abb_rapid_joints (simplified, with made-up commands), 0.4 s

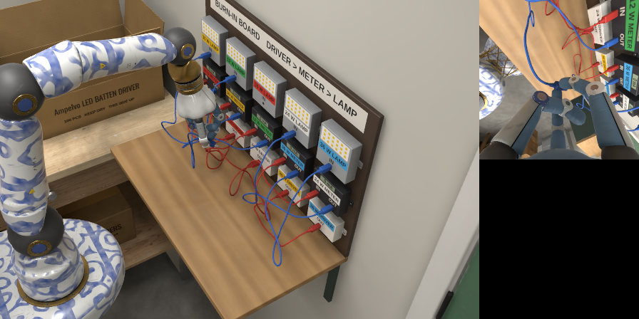R joints 10 2 16 100 -8 69 63, 473 6 230, 18 -11 -98, 55 -81 19, 18, tips 0 28 100, 11 2 143, -12 2 144. Torso joints 526. Base. Camera 25 -831 1053, 40 61 -68, 85 -53 2
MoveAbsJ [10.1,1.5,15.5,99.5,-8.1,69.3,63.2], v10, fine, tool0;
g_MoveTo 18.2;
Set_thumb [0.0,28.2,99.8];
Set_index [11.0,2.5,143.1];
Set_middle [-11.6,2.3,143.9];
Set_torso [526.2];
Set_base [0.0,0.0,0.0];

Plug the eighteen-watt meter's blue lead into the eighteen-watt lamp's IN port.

MoveAbsJ [11.1,5.6,16.1,90.9,-6.3,58.9,22.6], v300, fine, tool0;
g_MoveTo 3.2;
Set_thumb [0.0,28.1,99.8];
Set_index [-3.0,1.4,136.1];
Set_middle [1.9,-0.5,137.1];
Set_base [0.1,0.0,0.0];
